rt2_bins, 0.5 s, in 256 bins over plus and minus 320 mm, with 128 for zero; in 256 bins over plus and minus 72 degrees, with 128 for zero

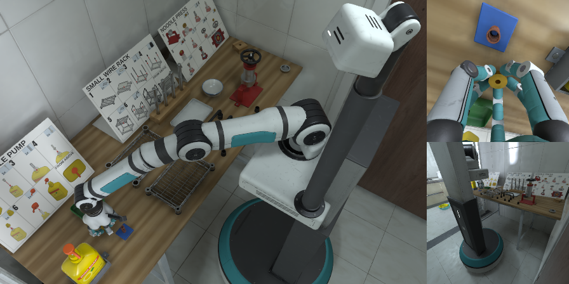R 549 518 792, 0 0 -100, 54 84 0, 24, tips 0 -19 147, 19 -7 147, 12 16 147, -12 17 147, -19 -6 147. Base. Camera -77 734 2093, 32 -48 -82, -83 -56 1

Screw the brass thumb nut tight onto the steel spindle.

0 128 90 153 128 127 140 241 128 128 128 128 128 128 128 128 128 128 128 128 128 128 128 128 128 128
